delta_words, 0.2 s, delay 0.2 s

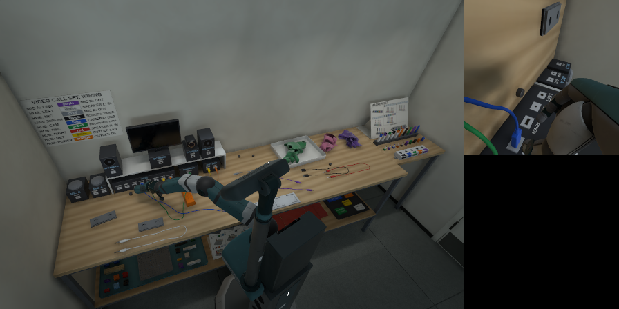R -532 1208 1064, -30 53 79, -93 0 -36, 18, tips 15 24 124, 15 70 126, 6 44 71. Base. Camera 1282, 2 66 75, 100 -3 0

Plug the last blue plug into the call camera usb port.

R right 12 up 34 near 36 ccw 2 close 1t500500500i500500500m500500504
